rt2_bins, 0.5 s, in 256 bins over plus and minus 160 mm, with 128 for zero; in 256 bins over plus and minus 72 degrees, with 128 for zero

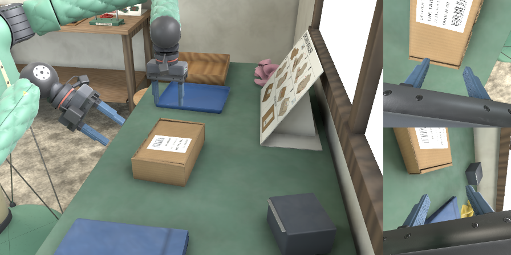R 654 -161 177, 79 9 -61, 61 7 79, 70. L 728 73 159, 0 0 -100, -100 0 0, 65. Base. Camera 1055 -878 650, -22 83 -51, 97 25 -1

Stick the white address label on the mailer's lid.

0 128 128 128 128 128 128 92 128 179 144 128 128 128 92 128 128 128
